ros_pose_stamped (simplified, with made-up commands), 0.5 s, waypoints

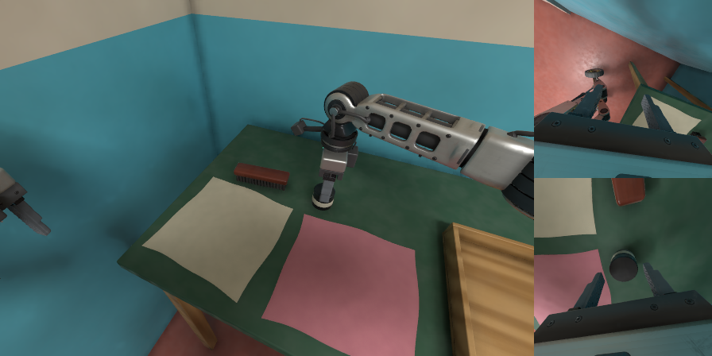R 525 -139 68, 0 0 -100, 96 -26 0, 69. L 301 369 157, 0 0 -100, 97 -26 0, 69. Base. Camera 122 0 476, 72 0 -69, 1 -100 0
right_pose: {position: {x: 0.5250, y: -0.1387, z: 0.0679}, orientation: {x: 0.795, y: 0.607, z: 0.001, w: 0.001}}
right_gripper: {position: 0.0690}
left_pose: {position: {x: 0.3011, y: 0.3693, z: 0.1572}, orientation: {x: 0.792, y: 0.610, z: 0.001, w: 0.002}}
left_gripper: {position: 0.0691}
base: {forward: 0.0000, left: 0.0000, turn_left: 0.000}

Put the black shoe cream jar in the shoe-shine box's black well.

right_pose: {position: {x: 0.5263, y: -0.1382, z: 0.0362}, orientation: {x: 0.795, y: 0.607, z: 0.001, w: 0.001}}
